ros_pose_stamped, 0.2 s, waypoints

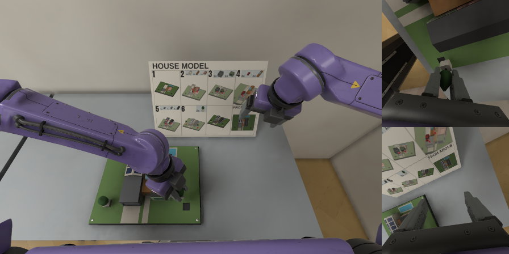R 424 -200 1043, 28 4 -96, -25 -96 -11, 80. L 261 28 909, -16 -28 -95, 85 -53 1, 24. Base. Head -1 55. Camera 122 -2 1435, 57 -1 -82, -3 -100 0
right_pose: {position: {x: 0.4236, y: -0.1996, z: 1.0428}, orientation: {x: -0.981, y: 0.132, z: -0.140, w: 0.039}}
right_gripper: {position: 0.0804}
left_pose: {position: {x: 0.2611, y: 0.0280, z: 0.9095}, orientation: {x: 0.862, y: 0.479, z: -0.141, w: 0.082}}
left_gripper: {position: 0.0245}
base: {forward: 0.0000, left: 0.0000, turn_left: 0.000}
head: {pan: -0.025, tilt: 0.959}

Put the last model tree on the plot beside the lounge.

right_pose: {position: {x: 0.4236, y: -0.1997, z: 1.0427}, orientation: {x: -0.981, y: 0.132, z: -0.140, w: 0.040}}
left_pose: {position: {x: 0.2393, y: 0.0111, z: 0.8765}, orientation: {x: 0.873, y: 0.456, z: -0.151, w: 0.079}}
left_gripper: {position: 0.0147}
